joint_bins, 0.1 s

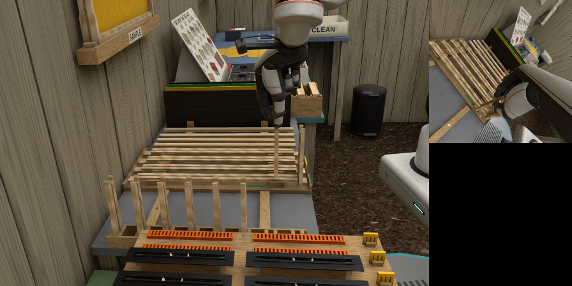R joints -15 2 107 -66 101 72, 508 -12 195, -10 1 -99, 12 -99 -2, 15, tips 23 49 176, 32 80 176, 9 90 178, -14 60 79, -31 59 72. Torso joints 402. Base. Camera 703 847 537, -5 -91 -42, -100 8 -5

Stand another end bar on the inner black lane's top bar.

134 116 140 130 121 127 1 128 128 128 128 128 128 128 128 128 128 128 128 128 128 128 128 128 128 128
